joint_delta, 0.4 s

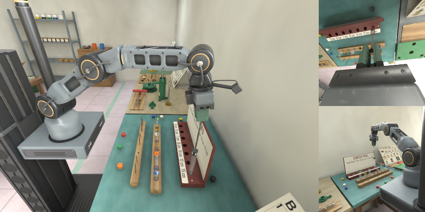R joints 18 47 40 3 84 -17, 652 -178 1112, 17 0 -99, -1 -100 0, 11. Torso joints 493. Base. Camera 496 -596 1388, 3 87 -50, 100 -2 2

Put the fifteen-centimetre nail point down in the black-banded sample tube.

R501486613501401494497
